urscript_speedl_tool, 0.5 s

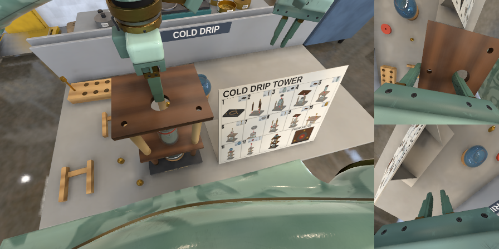R 280 274 430, -1 100 0, -93 -1 37, 19. L -68 239 230, 0 100 -1, 23 -1 -97, 73. Base. Camera 1295, 0 89 46, 100 0 0

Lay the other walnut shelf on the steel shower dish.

speedl(in_tool([0.000, 0.000, 0.000, 0.00, 0.00, 0.00]), a=5) # right
rq_move(210) # right
speedl(in_tool([0.001, -0.001, 0.024, 0.00, 0.00, 0.00]), a=5) # left
rq_move(110) # left
set_base([0.000, 0.000, 0.000])
